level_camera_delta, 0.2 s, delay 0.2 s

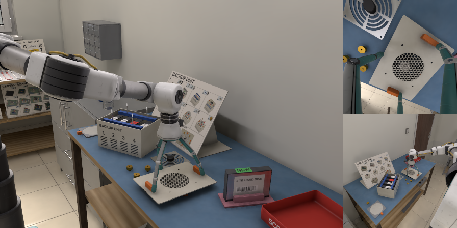R -2 610 1039, 1 100 -2, 54 -2 -84, 175, tips 0 -60 201, 98 58 192, -98 58 192. Base. Camera 1463, 0 35 94, 100 -1 0

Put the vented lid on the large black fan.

R500501500500500500500t500483500i514508491m486508491
